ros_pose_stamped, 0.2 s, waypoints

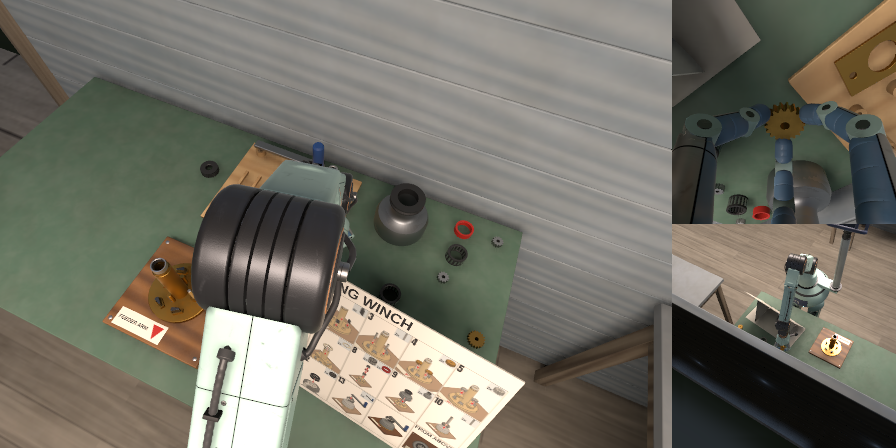R 506 112 93, 6 2 -100, 94 34 7, 31, tips 0 -23 146, 21 13 146, -21 12 146. Base. Camera 144 -37 867, 48 18 -86, 40 -92 4
pose: {position: {x: 0.5057, y: 0.1116, z: 0.0926}, orientation: {x: 0.573, y: 0.819, z: 0.025, w: 0.022}}
gripper: {position: 0.0315}
thumb: {thumb_x: 0.0000, thumb_y: -0.0227, thumb_z: 0.1464}
index: {index_x: 0.0206, index_y: 0.0127, index_z: 0.1460}
middle: {middle_x: -0.0211, middle_y: 0.0119, middle_z: 0.1464}
base: {forward: 0.0000, left: 0.0000, turn_left: 0.000}

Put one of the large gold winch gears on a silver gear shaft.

pose: {position: {x: 0.4868, y: 0.1533, z: 0.1196}, orientation: {x: 0.484, y: 0.875, z: 0.024, w: 0.016}}
gripper: {position: 0.0165}
thumb: {thumb_x: 0.0000, thumb_y: -0.0165, thumb_z: 0.1442}
index: {index_x: 0.0146, index_y: 0.0077, index_z: 0.1440}
middle: {middle_x: -0.0126, middle_y: 0.0078, middle_z: 0.1430}
base: {forward: -0.0002, left: 0.0001, turn_left: 0.000}
